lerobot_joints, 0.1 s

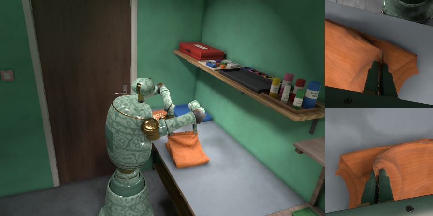R joints 115 11 -108 81 -115 112 34, 535 -81 137, -2 -25 -97, -8 -96 25, 4. L joints 114 13 -98 122 116 -77 124, 336 -46 138, -2 -24 -97, 10 96 -25, 4. Torso joints 251. Base. Camera -486 -1463 1107, 42 81 -42, 90 -44 5
{"right_j1.pos": 115.2, "right_j2.pos": 11.1, "right_j3.pos": -108.0, "right_j4.pos": 80.7, "right_j5.pos": -115.2, "right_j6.pos": 111.5, "right_j7.pos": 34.4, "right_grip.pos": 4, "left_j1.pos": 113.8, "left_j2.pos": 13.2, "left_j3.pos": -98.3, "left_j4.pos": 122.1, "left_j5.pos": 115.6, "left_j6.pos": -77.0, "left_j7.pos": 124.3, "left_grip.pos": 4, "t1.pos": 250.7, "forward.pos": 0.0, "left.pos": 0.0, "turn_left.pos": 0.0}

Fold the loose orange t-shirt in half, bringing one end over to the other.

{"right_j1.pos": 113.2, "right_j2.pos": 5.3, "right_j3.pos": -110.4, "right_j4.pos": 75.4, "right_j5.pos": -116.2, "right_j6.pos": 112.3, "right_j7.pos": 34.4, "right_grip.pos": 2, "left_j1.pos": 108.2, "left_j2.pos": 19.1, "left_j3.pos": -99.0, "left_j4.pos": 125.6, "left_j5.pos": 108.4, "left_j6.pos": -74.7, "left_j7.pos": 122.2, "left_grip.pos": 4, "t1.pos": 250.9, "forward.pos": 0.1, "left.pos": 0.0, "turn_left.pos": 0.0}
